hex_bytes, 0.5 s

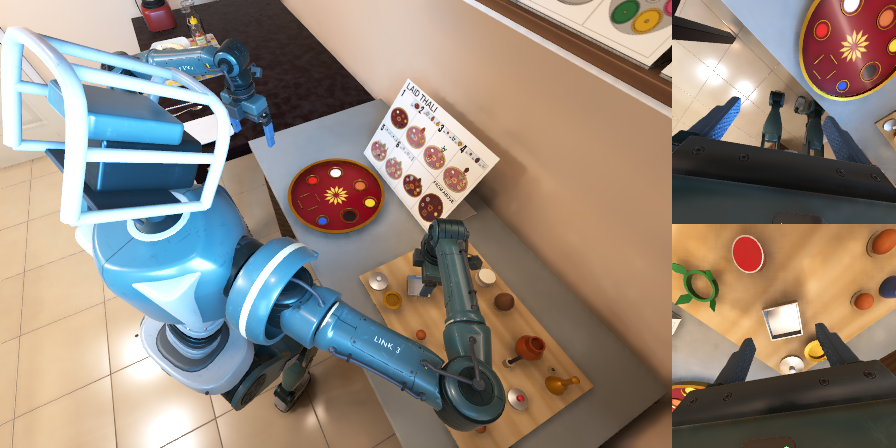R 218 759 354, -1 100 0, -12 0 -99, 81. L -234 570 694, 0 100 0, 85 0 -52, 110. Base. Camera 848, -1 82 57, 100 1 0

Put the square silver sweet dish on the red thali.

8057F8A7B7F1825801438800800800800800800000800800800
